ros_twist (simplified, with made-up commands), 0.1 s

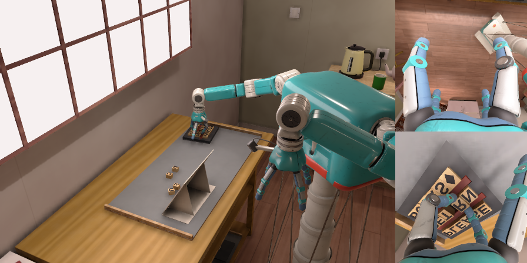R 259 -712 45, 1 0 -100, 73 -68 1, 22, tips 0 -19 123, 99 0 106, 0 17 123, -98 0 106. L 464 319 461, 0 0 -100, 0 -100 0, 126, tips 0 73 123, 73 0 123, 0 -73 123, -73 0 123. Base. Camera 941 907 1043, -33 -80 -49, -92 39 -2

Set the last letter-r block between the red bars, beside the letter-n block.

right_twist: {linear: {x: 0.000, y: 0.000, z: 0.000}, angular: {x: 0.00, y: 0.00, z: 0.00}}
right_gripper: {position: 0.039}
right_thumb: {thumb_x: 0.000, thumb_y: -0.030, thumb_z: 0.000}
right_index: {index_x: 0.000, index_y: 0.000, index_z: 0.000}
right_middle: {middle_x: 0.000, middle_y: 0.010, middle_z: -0.010}
right_ring: {ring_x: 0.000, ring_y: 0.000, ring_z: 0.000}
left_twist: {linear: {x: 0.000, y: 0.000, z: 0.000}, angular: {x: 0.00, y: 0.00, z: 0.00}}
left_gripper: {position: 0.126}
left_thumb: {thumb_x: 0.000, thumb_y: 0.000, thumb_z: 0.000}
left_index: {index_x: 0.000, index_y: 0.000, index_z: 0.000}
left_middle: {middle_x: 0.000, middle_y: 0.000, middle_z: 0.000}
left_ring: {ring_x: 0.000, ring_y: 0.000, ring_z: 0.000}
cmd_vel: {linear: {x: 0.000, y: 0.000}, angular: {z: 0.00}}
